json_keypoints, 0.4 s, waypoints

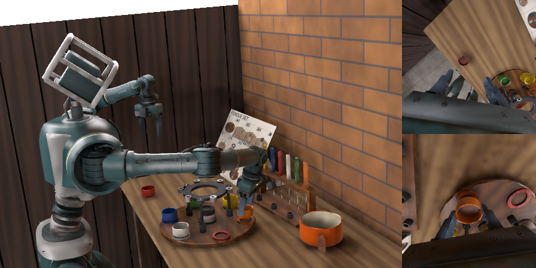R 545 -124 67, -17 19 -97, -75 -66 1, 56. L 342 335 276, 0 1 -100, 65 -76 -1, 71. Base. Camera -104 -1618 803, 31 91 -27, 94 -34 -8
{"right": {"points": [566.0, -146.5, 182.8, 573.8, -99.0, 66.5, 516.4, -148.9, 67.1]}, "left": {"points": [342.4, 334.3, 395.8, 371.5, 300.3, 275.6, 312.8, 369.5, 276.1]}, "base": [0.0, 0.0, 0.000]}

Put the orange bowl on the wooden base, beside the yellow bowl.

{"right": {"points": [565.1, -145.0, 170.2, 579.9, -93.3, 53.6, 511.2, -153.0, 54.0]}, "base": [-0.7, 0.2, 0.000]}
